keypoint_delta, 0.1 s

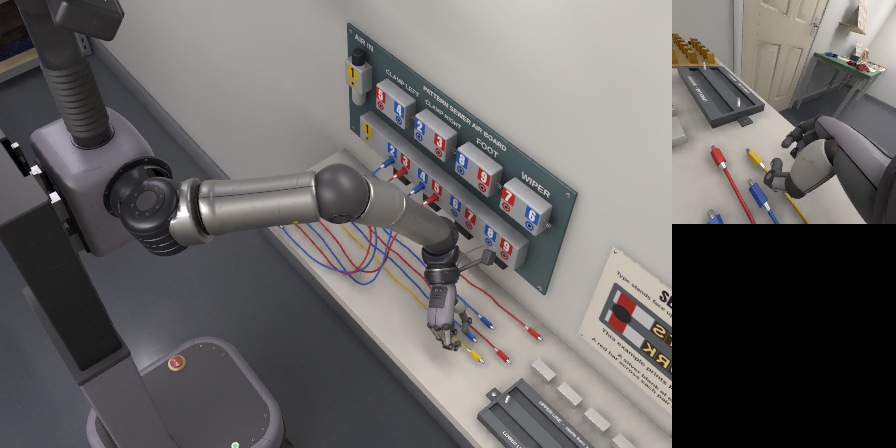R 189 1229 721, 46 85 -26, -50 0 -87, 10, tips 15 23 90, 15 55 92, 6 36 62, -8 34 56. Base. Camera 1269, -3 77 63, 100 4 0

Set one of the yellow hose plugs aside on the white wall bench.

R501510501502501503497501496i500500500m500500499r500500500
